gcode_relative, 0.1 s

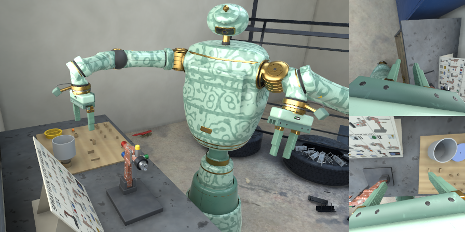R 590 -286 274, 1 2 -100, -17 -99 -2, 110. L 416 403 332, 34 0 -94, 72 -64 26, 34. Base. Camera 1148 578 708, -74 -56 -37, -62 78 4

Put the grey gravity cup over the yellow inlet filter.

T1 G91 G1 X0.6 Y-21.7 Z-8.8 A-0.2 B0.0 C-4.2 S110.0
